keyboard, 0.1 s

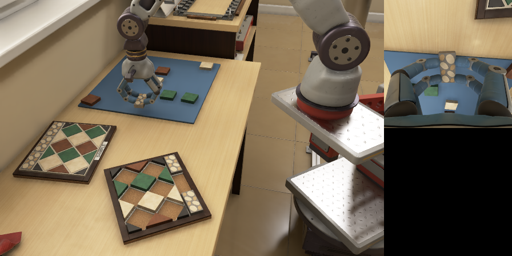R -161 615 993, 0 100 0, -99 0 16, 24, tips 18 -21 130, 18 19 130, -18 20 130, -18 -20 130. Base. Camera 670, 0 59 81, 100 0 0

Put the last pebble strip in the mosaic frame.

> d8 r1 s20 q1 x15
